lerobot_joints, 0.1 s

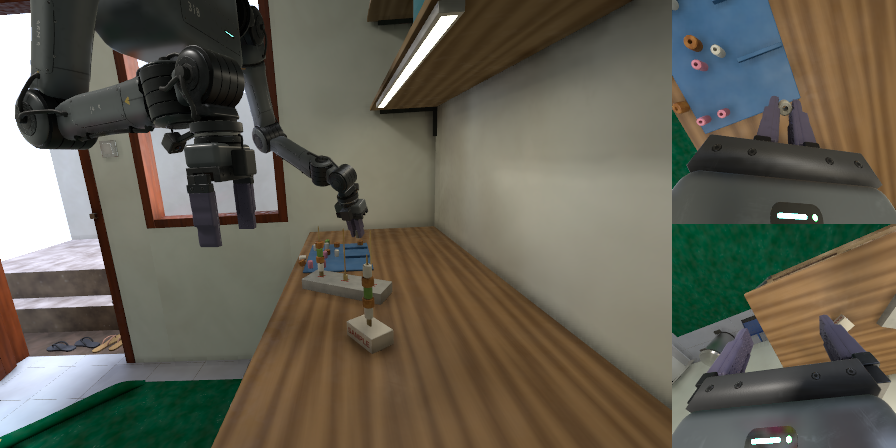R joints -33 -5 9 131 5 -98 -15, 239 -290 298, 0 0 -100, 0 100 0, 94. L joints -8 28 -32 91 10 -74 -83, 346 316 137, 14 35 -93, 94 -35 1, 17. Torso joints 734. Base. Camera 488 -696 394, -20 96 -21, 98 20 -6
{"right_j1.pos": -32.6, "right_j2.pos": -4.8, "right_j3.pos": 8.6, "right_j4.pos": 131.2, "right_j5.pos": 4.7, "right_j6.pos": -98.3, "right_j7.pos": -14.5, "right_grip.pos": 100, "left_j1.pos": -8.0, "left_j2.pos": 28.0, "left_j3.pos": -32.2, "left_j4.pos": 91.2, "left_j5.pos": 10.1, "left_j6.pos": -74.4, "left_j7.pos": -82.8, "left_grip.pos": 18, "t1.pos": 734.3, "forward.pos": 0.0, "left.pos": 0.0, "turn_left.pos": 0.0}

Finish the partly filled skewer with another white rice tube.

{"right_j1.pos": -32.7, "right_j2.pos": -4.7, "right_j3.pos": 8.5, "right_j4.pos": 131.2, "right_j5.pos": 4.7, "right_j6.pos": -98.2, "right_j7.pos": -14.4, "right_grip.pos": 100, "left_j1.pos": -8.9, "left_j2.pos": 31.4, "left_j3.pos": -36.4, "left_j4.pos": 100.9, "left_j5.pos": 12.8, "left_j6.pos": -82.0, "left_j7.pos": -80.6, "left_grip.pos": 17, "t1.pos": 734.3, "forward.pos": 0.0, "left.pos": 0.0, "turn_left.pos": 0.0}
